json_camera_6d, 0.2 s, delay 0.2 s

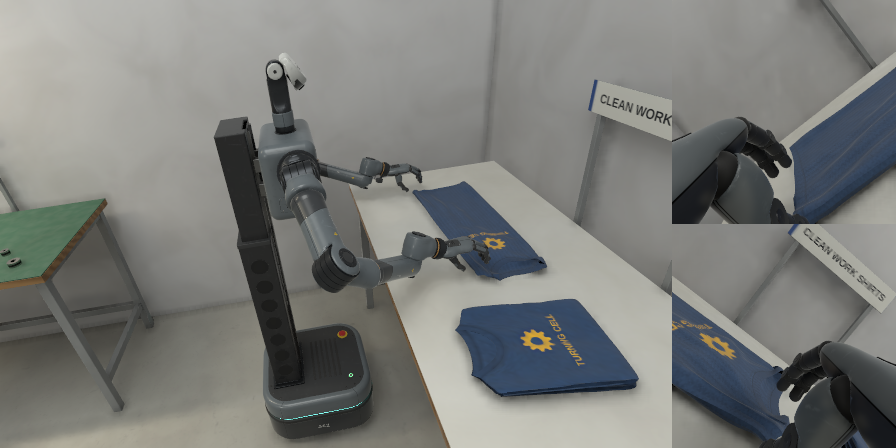R 433 118 1282, 60 64 48, 79 -58 -20, 53, tips 17 12 123, 27 81 124, 6 81 125, -16 81 121. L 343 -178 1798, 61 65 46, -79 58 22, 52, tips 17 -12 124, 27 -81 125, 6 -81 125, -16 -81 121. Base. Camera 1655, -11 -86 -51
{"right": {"position": [0.433, 0.118, 1.282], "rotation": [-0.145, -0.500, 0.854, 0.789, -0.579, -0.205], "gripper": 0.053, "thumb": [0.017, 0.012, 0.123], "index": [0.027, 0.081, 0.124], "middle": [0.006, 0.081, 0.125], "ring": [-0.016, 0.081, 0.121]}, "left": {"position": [0.343, -0.178, 1.798], "rotation": [0.128, 0.493, -0.861, -0.785, 0.581, 0.215], "gripper": 0.052, "thumb": [0.017, -0.012, 0.124], "index": [0.027, -0.081, 0.125], "middle": [0.006, -0.081, 0.125], "ring": [-0.016, -0.081, 0.121]}, "base": [0.000, 0.000, 0.000]}

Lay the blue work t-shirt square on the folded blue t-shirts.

{"right": {"position": [0.416, 0.102, 1.271], "rotation": [-0.168, -0.497, 0.851, 0.825, -0.544, -0.155], "gripper": 0.053, "thumb": [0.016, 0.012, 0.123], "index": [0.027, 0.081, 0.124], "middle": [0.006, 0.082, 0.125], "ring": [-0.016, 0.082, 0.121]}, "left": {"position": [0.328, -0.191, 1.783], "rotation": [0.120, 0.493, -0.862, -0.828, 0.529, 0.187], "gripper": 0.052, "thumb": [0.017, -0.013, 0.124], "index": [0.027, -0.081, 0.125], "middle": [0.006, -0.081, 0.125], "ring": [-0.016, -0.081, 0.121]}, "base": [0.000, 0.000, 0.000]}
